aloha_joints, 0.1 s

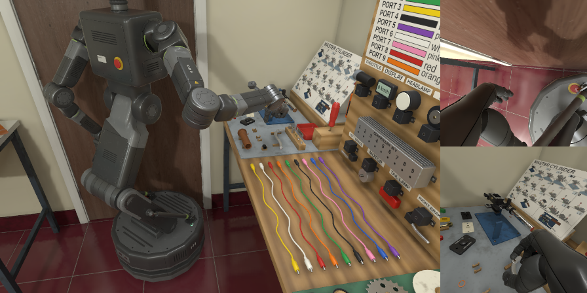R joints -52 48 46 106 95 -43 -16, 277 -505 927, 19 34 -92, 98 -15 15, 14, tips 15 26 124, 15 66 125, 6 43 74, -10 40 66, -21 39 59. L joints -44 6 1 76 3 -39 89, -71 257 531, -11 -55 -83, 5 -84 54, 96, tips 15 12 123, 21 -106 124, 4 -106 125, -13 -107 122, -28 -104 102. Torso joints 383. Base. Camera -747 -974 1484, 69 49 -54, 58 -82 0
[-0.770, 0.113, 0.024, 1.335, 0.061, -0.688, 1.557, 1.00, 0.015, 0.012, 0.123, 0.021, -0.106, 0.124, 0.004, -0.106, 0.125, -0.013, -0.107, 0.122, -0.028, -0.104, 0.102, -0.916, 0.844, 0.797, 1.858, 1.657, -0.745, -0.271, 0.15, 0.015, 0.026, 0.124, 0.015, 0.066, 0.125, 0.006, 0.043, 0.074, -0.010, 0.040, 0.066, -0.021, 0.039, 0.059, 0.383, 0.000, 0.000, 0.000]

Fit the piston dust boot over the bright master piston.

[-0.768, 0.112, 0.024, 1.331, 0.060, -0.687, 1.557, 1.00, 0.015, 0.012, 0.123, 0.021, -0.106, 0.124, 0.004, -0.106, 0.125, -0.013, -0.107, 0.122, -0.028, -0.104, 0.102, -0.856, 0.772, 0.845, 1.780, 1.735, -0.993, -0.822, 0.15, 0.015, 0.026, 0.125, 0.015, 0.067, 0.126, 0.006, 0.044, 0.074, -0.010, 0.040, 0.066, -0.021, 0.039, 0.059, 0.384, 0.000, 0.000, 0.000]
